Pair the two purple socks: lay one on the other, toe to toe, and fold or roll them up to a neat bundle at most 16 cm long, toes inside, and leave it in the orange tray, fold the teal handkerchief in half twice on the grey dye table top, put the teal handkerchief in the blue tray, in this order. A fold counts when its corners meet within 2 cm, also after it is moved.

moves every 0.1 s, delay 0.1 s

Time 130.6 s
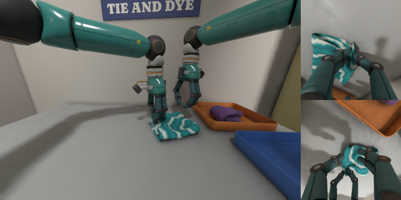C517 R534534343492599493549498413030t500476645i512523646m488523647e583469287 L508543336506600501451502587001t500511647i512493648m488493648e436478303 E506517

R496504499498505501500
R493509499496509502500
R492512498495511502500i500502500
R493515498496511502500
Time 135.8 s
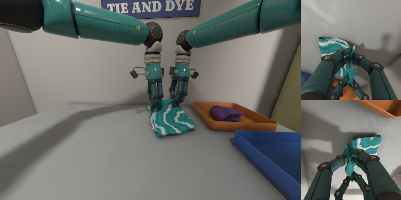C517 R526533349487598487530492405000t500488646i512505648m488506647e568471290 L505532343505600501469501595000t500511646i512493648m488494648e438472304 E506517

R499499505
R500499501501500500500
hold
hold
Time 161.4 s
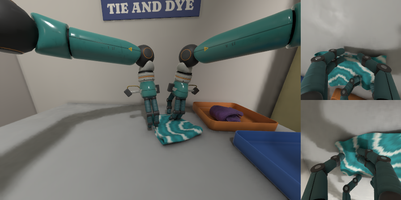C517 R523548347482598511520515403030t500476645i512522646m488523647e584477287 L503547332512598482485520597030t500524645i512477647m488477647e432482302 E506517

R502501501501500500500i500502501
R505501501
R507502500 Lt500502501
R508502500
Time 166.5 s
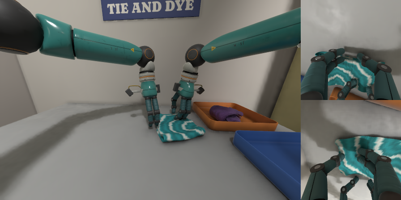C517 R529548347482598512521516403031t500476645i512524647m488523647e588476285 L504547334512597481485521597029t500524645i512477647m488477647e435482303 E506517

hold
Ri500504501 L499501501500500501500
L500497502501499502500t500507502
L502492506503499502500
Ri500503501 L505488510505499502500t500501500
L507491514507499502500t500496499
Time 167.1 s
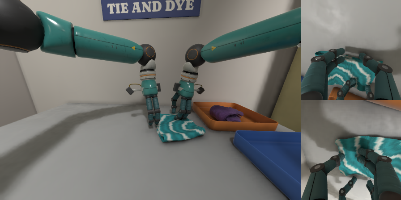C517 R529548347482598512521516403031t500476645i512525647m488523647e588476285 L504545335510598484484518597035t500529647i512477647m488477647e435480303 E506517

L507496518508499502500t500495499
Ri500502501 L507502518507500502500t500496499
L506506515505500501500
L506510508503500500500
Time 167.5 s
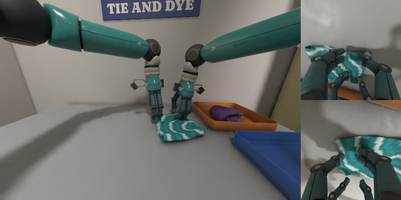C517 R529548347482598512521516403031t500476645i512524647m488523647e588476285 L507543342508600494482507598031t500525646i512477647m488477647e440478303 E506517

Ri500502501 L505511503
Ri500501501 L506509499
L507506497
L508504497
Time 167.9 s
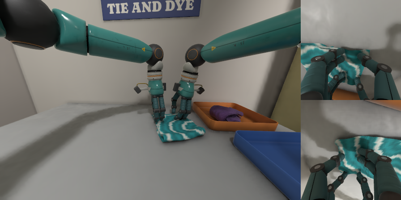C517 R529548347482598512521516403030t500476645i512524647m488523647e588476285 L509547344508600497482505598031t500525646i512477647m488477647e444480303 E506517

L508503497
Ri500501501 L507503497
L505503497
hold
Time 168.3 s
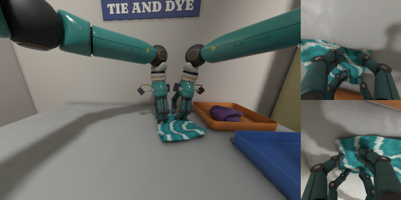C517 R529548347482598512521516403030t500476645i512524647m488523647e588476285 L512547343507600497482504598030t500524645i512477647m488477647e446480303 E506517

hold
L500503500
hold
Ri500501500
R503503501
R505503502
R507502502
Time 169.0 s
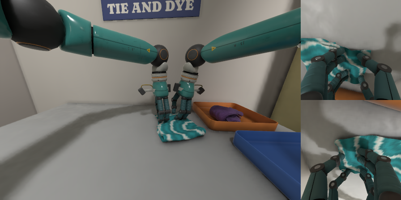C517 R529548347482598512521516403030t500476645i512523646m488523647e588476285 L513547342507600497482504598030t500524645i512477647m488477647e446480303 E506517

R508502502
R509502502
R509502503
R507502502i500502501
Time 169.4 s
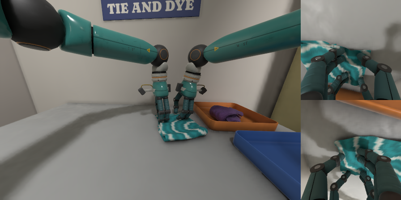C517 R532548348482598512521516403030t500476645i512522646m488523647e590476285 L513547342507600497482504598030t500524645i512477647m488477647e446480303 E506517

R505501502 Lt500501501
R503497501
R502493500
R501492500497501500500
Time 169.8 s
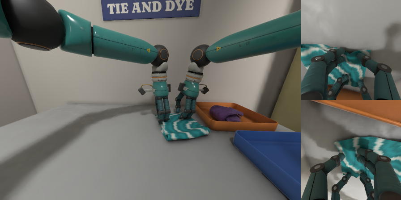C517 R534548349482598512520516403030t500476645i512523647m488523647e590476284 L513547342507600497482504598029t500524645i512477647m488477647e446480303 E506517

R502494500494501499500i500499500
R503495499491501497500
R503493498489502497500
R503494498490502497500
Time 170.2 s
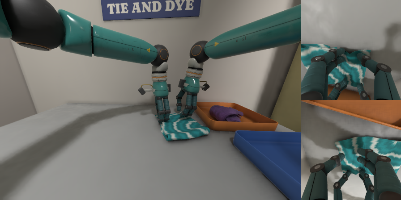C517 R535545348484599504519508402030t500476645i512523647m488523647e587475286 L513547342507600497482504598029t500524645i512477647m488477647e446480303 E506517

R502496499492501498500
Lt500502501
hold
hold
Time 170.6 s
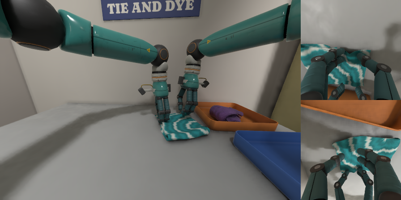C517 R536542347487599493517496402030t500476645i512523647m488523647e582474288 L513547342507600497482504598029t500524645i512477647m488477647e446480303 E506517

R500500500
hold
R501501500 L500500500500500501500
R502502500500500499500 L500497500
R504503501 L502494500501500501500
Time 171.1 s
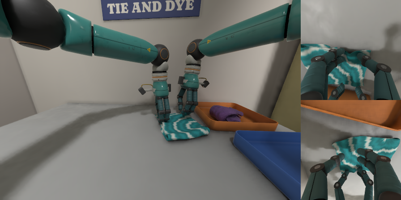C517 R536543347487599494517496402030t500476645i512523647m488523647e582474287 L513547342507600498482503598030t500525646i512477647m488477647e446480303 E506517

R505505501499500499500 L504493500502500501500
R505510500 L505497500502500502500t500499499
R504512499 L505503501501500502500
R502510500 L504506501
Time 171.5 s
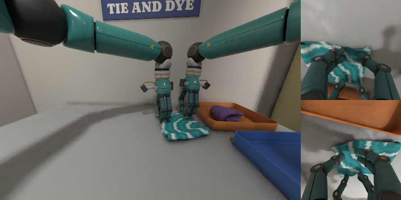C517 R538546347488599493517495402030t500476645i512523647m488523647e582475288 L515545342504600500482501598030t500525646i512477647m488477647e448478303 E506517

R501506500 L501505500
R499503500 L499503500
hold
hold
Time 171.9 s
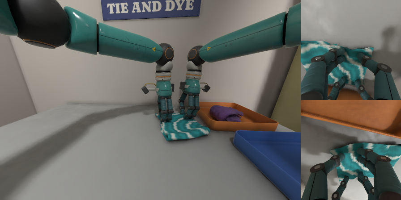C517 R538548347488599493517495402030t500476645i512523647m488523647e582477287 L515547343504600500482500598030t500524645i512477647m488477647e450479303 E506517

hold
R500501500 L500501500
R500502500 L500502500
R500503500 L500503500
R500503499 L500503500
R500503499 L500504500
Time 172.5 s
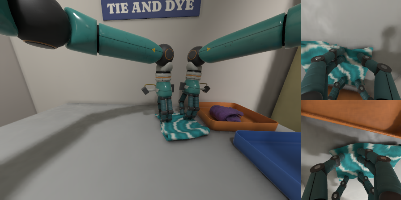C517 R538548347488599493517495402030t500476645i512523647m488523647e581477287 L515547343504600500482500598030t500524645i512477647m488477647e450479303 E506517

R500503500
R500503500
R500503500
hold
Ri500501500
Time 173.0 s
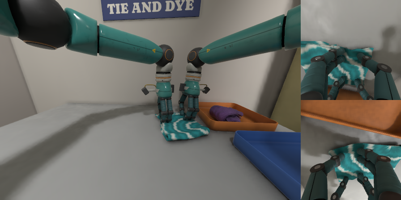C517 R538549347488599493517495402030t500476645i512522647m488523647e581477287 L515548343504600501482500598030t500524645i512477646m488477647e450480303 E506517

hold
Rt500504500i500495500m500495500 Lt500496500i500504500m500505500
Ri500496501 L500503500
Rm500494500 Lt500496500i500504500m500505500
R500503501t500504500i500496500m500494499 L500503500t500496500i500504500m500505500
Rt500504500i500495500m500494500 Lt500496500i500504500m500505500
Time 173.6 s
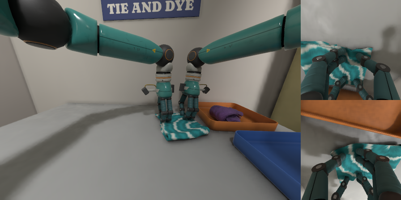C517 R538549347488599492517495402023t500480645i512520647m488518647e581477288 L515548343504600501482500598023t500521645i512481646m488481647e450480303 E506517

Rt500504500i500495500m500495500 Lt500496501i500504501m500505500
Rt500504500i500495500m500495500 Lt500496501i500504501m500506500
Rt500504500i500495500m500495500 Lt500495500i500504500m500506499
Rt500504500i500496500m500495500 Lt500494500i500505500m500506500
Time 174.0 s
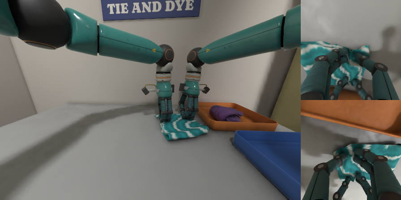C517 R538549347488599493517495402013t500484645i512516646m488512647e581477288 L515548343504600501482500598014t500517646i512485647m488486647e450480303 E506517

Rt500504500i500496500m500495500 Lt500494500i500505500m500505500
Rt500504500i500496500m500495500 Lt500495500i500505500m500505500
Rt500504500i500496500m500494499 Lt500494500i500505500m500506500
Rt500505500i500496500m500494499 Lt500496500i500506500m500506500
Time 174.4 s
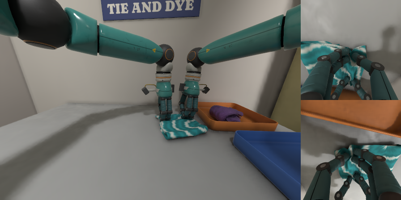C517 R538549347488599493517495402005t500488645i512513646m488507647e581477288 L515547343504600501482500598004t500511646i512489647m488492647e450480303 E506517

Rt500505500i500496500m500494499 Lt500499499i500506499m500506499
R501503500t500500499i500495500m500494499 Li500507499m500506499
Rt500500499m500498499 L499503500i500507499
Ri500494500 L499503500i500507499
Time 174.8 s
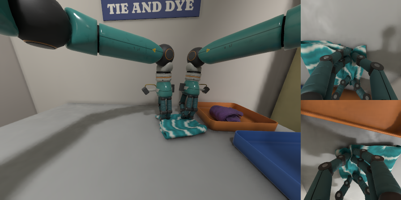C517 R538549347488599493517495402002t500489646i512511647m488505648e581477288 L516547343504600501482500598000t500512646i512492647m488496648e450480303 E506517

Ri500495500 Lt500496498i500503498m500504498
Rt500503499i500498499m500496498 Lt500490496i500506497m500508496
Rt500508497i500495498m500492497 L499504501t500485494i500509495m500511495
R501503501t500513494i500492496m500488495 Lt500484493i500511495m500512494
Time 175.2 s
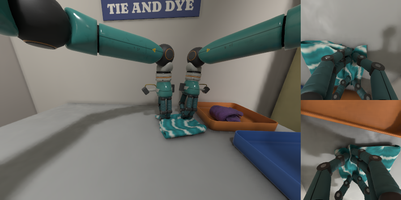C517 R538549347488599493517495402002t500488646i512507647m488505647e581477288 L515547343504600501482500598000t500512646i512495647m488497647e450480303 E506517

Rt500514494i500491496m500487495
hold
Rm500488494
hold
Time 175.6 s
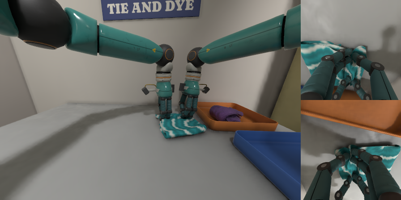C517 R538549347488599493517495402000t500489645i512507646m488504648e581477288 L515547343504600501482500598000t500511646i512496646m488497647e450480303 E506517

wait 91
R501500500 L499500500
R502496499 L499496499
R502489498 L499489499
R501482497 L499483497500501500500
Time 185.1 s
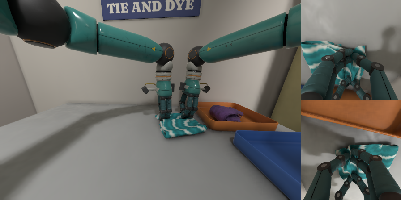C517 R538548347488599493517495402000t500489645i512507646m488504647e582477287 L515546342504600500482500598000t500511646i512496646m488497647e449479303 E506517

R500480495 L498481495
R501481492 L499482492500500500500
R501483490 L499483491
R501484490 L500484490
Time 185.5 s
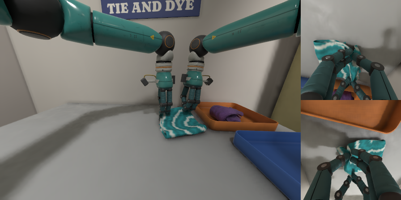C517 R538539344488599493517495402000t500489645i512507646m488504647e585472286 L515538340504600501483500599000t500511646i512496646m488497647e447475303 E506517

R501488492 L500488492
R500492495500500500500 L499492495
R500497498
hold
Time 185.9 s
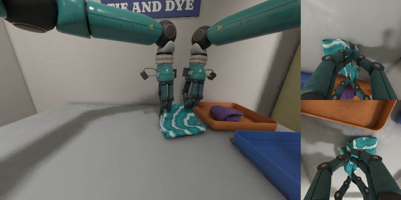C517 R538534341488599493517495402000t500489645i512507646m488504647e589469285 L515533337504600501483500598000t500511646i512496646m488497647e445472304 E506517

hold
R501500500
R501501500 L500501499
R500502499 L500502497
R499505498 L500505495
R499507496 L501507493
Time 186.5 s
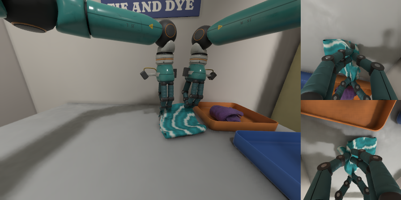C517 R538535341488599493517495402000t500489645i512507646m488504647e589469285 L515534336504600501483500599000t500511646i512496646m488497647e444472304 E506517

R499509495 L501509491
R500510495 L501511491
R500512495 L501512492
R501512494 L501511492
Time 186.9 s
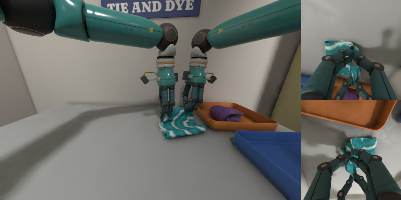C517 R538538339488599493517495402000t500489645i512507646m488504647e590471284 L515537333504600501483500598000t500511646i512497646m488497647e443474304 E506517

R501511493 L502511492
R501510492 L502510491
R502509492 L502509490
R502508491 L502508490i500509496
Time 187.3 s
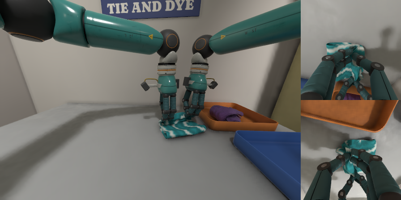C517 R538543336488599493517495402000t500489645i512507646m488504647e593473283 L516542329504600501483500598000t500511646i512497646m488498647e443476303 E506517

R502507492 L501507491
R501505495 L501505494
R501503498 L500502497
R501501499
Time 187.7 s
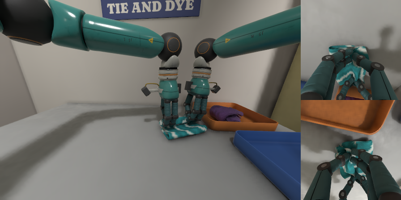C517 R539546333488599493517495402000t500489645i512507646m488504647e595474282 L517545325504600501483500598000t500511646i512497646m488498647e442478303 E506517

L500501500
L500501500
hold
R500497500 L500498500
R500493500 L500493499
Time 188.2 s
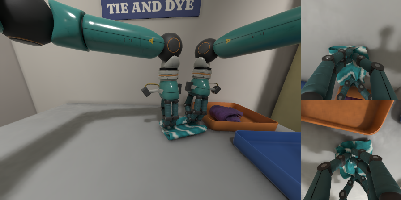C517 R539546332488599493517495402000t500489645i512507646m488504647e595474282 L517545325504600501483500598000t500511646i512497646m488498647e443478303 E506517

R500484499 L500484499
R501475499 L500475499
R501469497 L501469497
R501468493 L502468494
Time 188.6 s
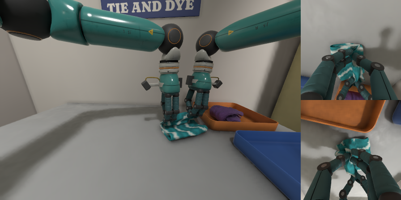C517 R539539332488599493517495402000t500489645i512507646m488504647e596470282 L517538325504600501483500599000t500511646i512497646m488498647e442474304 E506517

R502468489 L503468489
R503471484 L504471484
R504476479 L504476479
R505482476 L505482476
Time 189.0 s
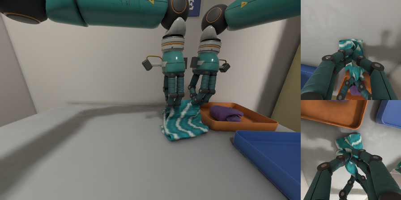C517 R540526327488599493517495402000t500489645i512507646m488504647e600463279 L518525320504600501483500599000t500511646i512497646m488498647e442467304 E506517

R506492473 L506491473
R506502471e518495486 L506502471
R506510472e516498487 L506510471
R505513474 L506513473
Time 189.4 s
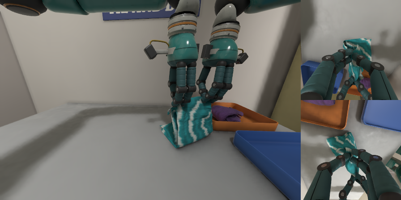C517 R542522316488599493517495402000t500489645i512507646m488504647e608460273 L520521309504600501483500598000t500511646i512497646m488498647e442465304 E506517

R503515483 L504514483
R501514497 L501514497
R499513510 L498513509
R497512518 L496512517
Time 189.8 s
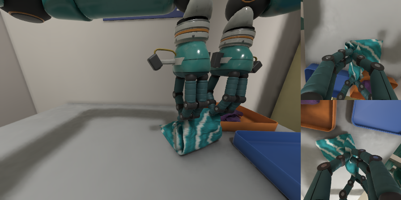C517 R544527309488599493517495402000t500489645i512507646m488504647e612462270 L521526301504600501483500598000t500511646i512497646m488498647e444468304 E506517

R496511521 L495511521
R496509521 L496510521
R497507518 L497508518
R498505512 L498505512
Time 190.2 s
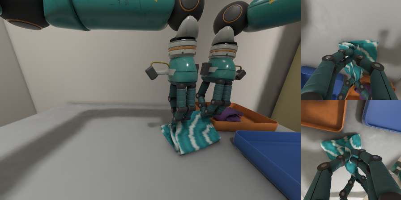C517 R542532317488599493517495402000t500489645i512507646m488504647e607465274 L520531309504600500483500598000t500511646i512497646m488498647e443471304 E506517

R499503507 L498502507
L499501503
hold
hold
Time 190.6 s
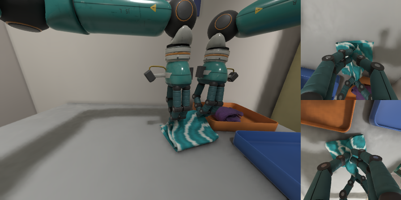C517 R541534321488599493517495402000t500489645i512507646m488504647e605466276 L519533313504600500483500599000t500511646i512497646m488498647e442472304 E506517

hold
hold
R500501501503499500500 L500500500503499500500
R500501502506499501500 L500501501506499501500
R500502503510499502500 L500502503510498502500
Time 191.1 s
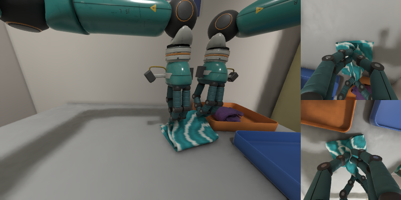C517 R541534321488599495518497402000t500489645i512507646m488504647e605466276 L519533313504600502482499598000t500511646i512497646m488498647e442471304 E506517

R499503504514498503500 L500503504514497503500
R500504505517497504500 L500503505517497503500
R500504506518497505500 L499503505518497504500
R499505507517497504500 L499505507518497504500
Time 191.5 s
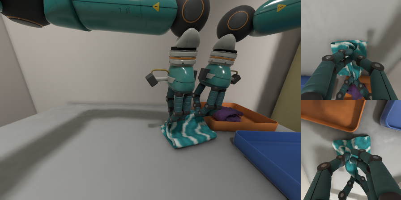C517 R541535323484598514521517404000t500489645i512507646m488504647e611467272 L519534315500598522479479595000t500511646i512497646m488498647e444469304 E506517

R499506509517497504500 L499506508517497504500
R499508511517496504500 L499508510516496504500
R500509511515496504500e509508491 L499508512515496504500e517499498
R500507509511497504500 L500507510512497503500
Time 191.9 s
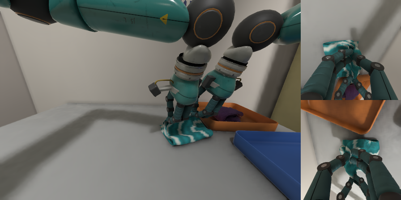C517 R540538328476590537524542413000t500489645i512507646m488504647e616470266 L519536320493589546476454585000t500511646i512497646m488498647e450469303 E506517

R500505506507498502500 L500505506508498502500
R500503503504499501500
hold
L499500500
